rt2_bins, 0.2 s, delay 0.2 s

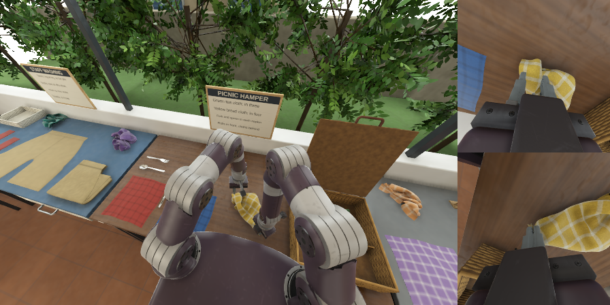R 261 -73 74, 0 0 -100, 71 71 0, 3. L 437 78 78, -2 -3 -100, 28 -96 2, 32. Base. Head 15 48. Camera 19 21 878, 64 17 -74, 26 -97 0

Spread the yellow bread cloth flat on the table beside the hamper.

0 128 128 128 128 128 128 240 130 130 125 129 127 140 168 128 128 128 128 128
